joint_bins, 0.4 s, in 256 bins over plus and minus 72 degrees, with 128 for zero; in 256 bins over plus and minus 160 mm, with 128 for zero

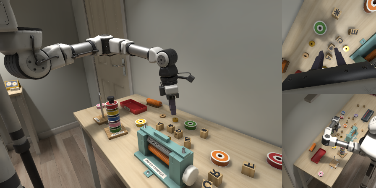R joints -25 98 100 106 89 75 -43, 695 -229 105, 8 -5 -100, -61 -79 -1, 35. Torso joints 674. Base. Camera 252 -650 389, 53 79 -32, 81 -58 -8

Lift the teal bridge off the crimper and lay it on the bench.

137 132 121 141 124 133 150 81 128 128 128 128
